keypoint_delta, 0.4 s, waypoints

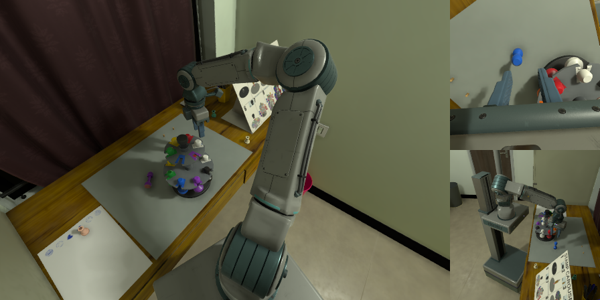R -100 553 585, 1 100 -2, 48 -2 -88, 38. Base. Camera 697, 0 75 66, 100 0 0

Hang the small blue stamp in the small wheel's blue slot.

R492552512497498502500500503 B500500500
